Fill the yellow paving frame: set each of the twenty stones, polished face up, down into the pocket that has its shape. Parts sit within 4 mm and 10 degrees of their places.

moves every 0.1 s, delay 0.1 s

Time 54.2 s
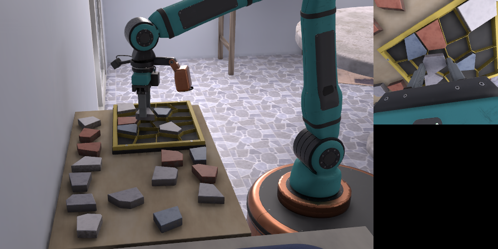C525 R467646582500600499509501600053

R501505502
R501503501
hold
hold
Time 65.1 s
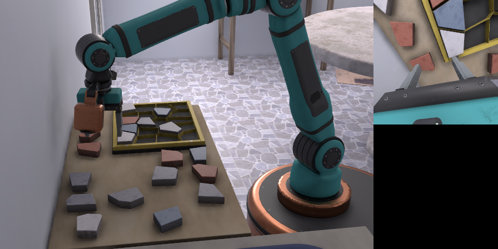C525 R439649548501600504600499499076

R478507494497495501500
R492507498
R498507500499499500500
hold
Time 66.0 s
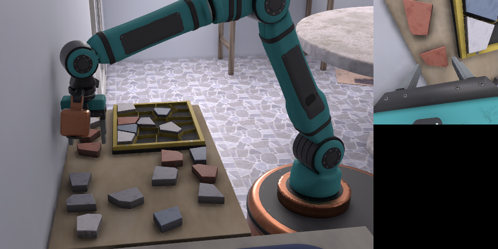C525 R431653545500600500600500506076

R501512500
R501510501
R501505501
R501502501
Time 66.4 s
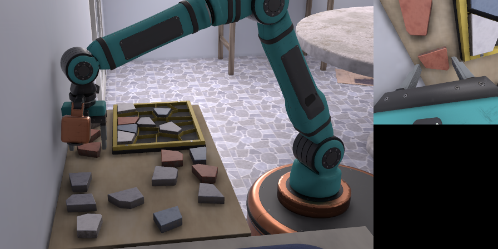C525 R431657545500600500600500506076

hold
hold
R501498501500500500481
hold
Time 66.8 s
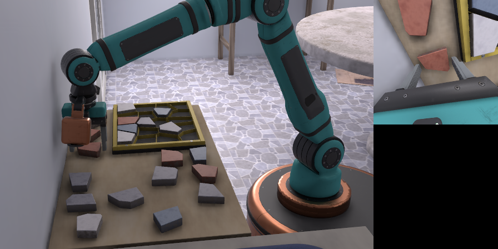C525 R431658545500600500600500506076

hold
hold
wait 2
R500490501
R501480501
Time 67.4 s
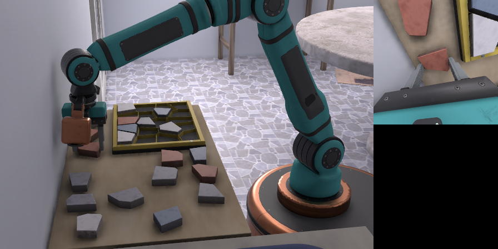C525 R431658545500600500600500506061

R505471501500503501500
R511468502500507500500
R520473504500517500500
R527481507500529500500
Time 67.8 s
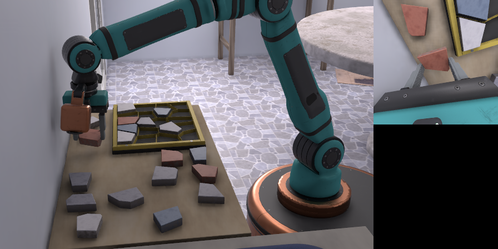C525 R433648545500600500600500500061

R535489509500541500500
R538494510500550500500
R539496510500554500500
R537497510500556500500
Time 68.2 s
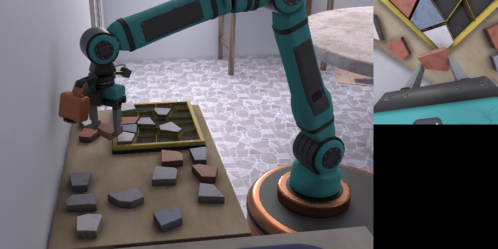C525 R444645548500600500590500456061

R535498510500557500500
R533499510500557500500
R532498510500557500500
R531498510500557500500
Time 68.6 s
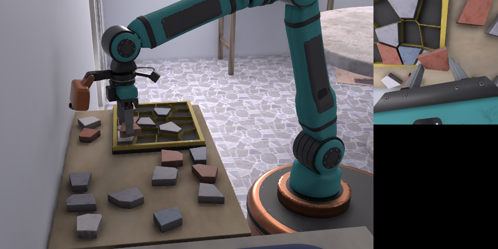C525 R458645552500600500529500404061

R530498509500557500500
R529498509500557499500
R530498509500557499500
R530498509501557499500
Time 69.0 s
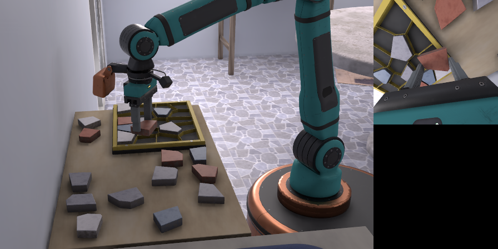C525 R468645555499600499465499406061

R530498509501556500500
R530499509500555500500
R527500509500549500500
R522501507500541499500
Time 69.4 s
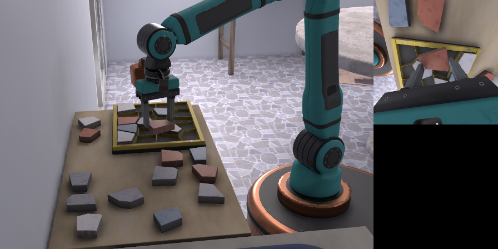C525 R480645559499600500408499462061

R514504505500527499500
R508506503500515499500
R504506502500506500500
R502504501
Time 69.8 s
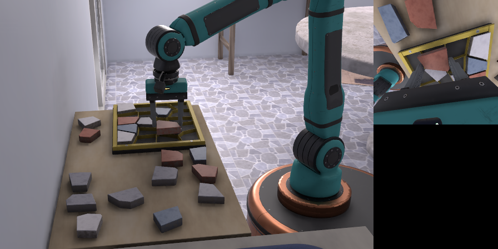C525 R485647560500600500400500493061

R501502501
hold
hold
hold
R501504500500501500500
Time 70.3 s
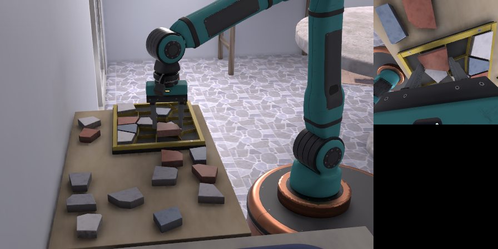C525 R485648560500600500400500494061

R501510500
R501513501
R501512501
R501508501
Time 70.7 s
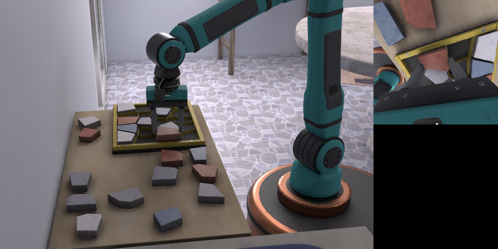C525 R485652560500600500400500495061

R501505500
R500502501
hold
R501499501
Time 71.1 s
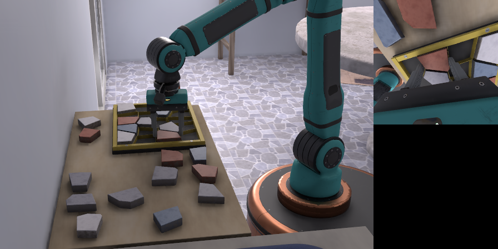C525 R485655560500600500400500495061

hold
hold
hold
R501499501499500500510
R501499501499500500509
